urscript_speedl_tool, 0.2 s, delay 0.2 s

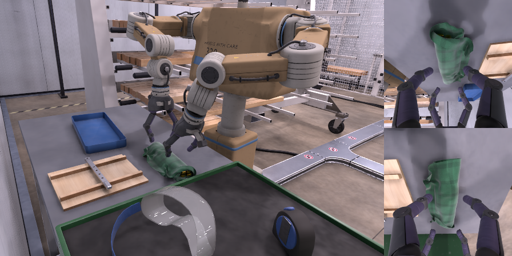R -88 381 854, 5 100 -7, 85 0 53, 62, tips 0 -40 146, 0 39 147. L -22 381 748, -24 89 38, -84 0 -53, 61, tips 0 39 146, 0 -38 147. Base. Camera 459, 2 37 93, 100 -5 0

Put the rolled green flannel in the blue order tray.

speedl(in_tool([-0.006, 0.001, 0.043, 0.00, 0.00, 0.00]), a=5) # right
rq_move(134) # right
set_thumb([0.000, 0.006, 0.000]) # right
set_index([0.000, 0.000, 0.000]) # right
speedl(in_tool([0.002, 0.002, 0.051, 0.00, -0.05, -0.01]), a=5) # left
rq_move(132) # left
set_thumb([0.000, 0.000, 0.000]) # left
set_index([0.000, 0.000, 0.000]) # left
set_base([0.000, 0.000, 0.00])
